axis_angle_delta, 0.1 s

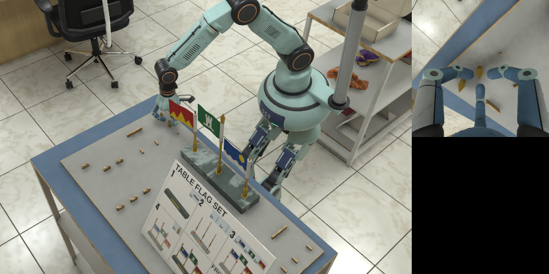R 472 -170 886, -1 1 -100, 94 34 -1, 28, tips 0 -22 132, 19 11 133, -19 11 133. Base. Camera 1191 853 2137, -45 -51 -73, -76 65 2

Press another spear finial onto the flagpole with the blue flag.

position: 0.1 -0.1 -2.0; gripper: 2.8; thumb: 0.0 0.0 -0.1; index: 0.0 0.0 0.0; middle: 0.0 0.0 0.0
